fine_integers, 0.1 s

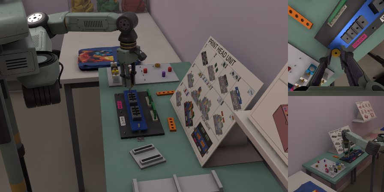R 577 142 71, 0 -1 -100, -89 -45 0, 24. Base. Camera 182 -994 644, 33 82 -47, 93 -38 -1
57745,14205,7143,26716,-16456,62,2410,0,0,0

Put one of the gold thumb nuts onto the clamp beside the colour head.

57646,14224,7044,26717,-16465,65,1452,-21,6,0
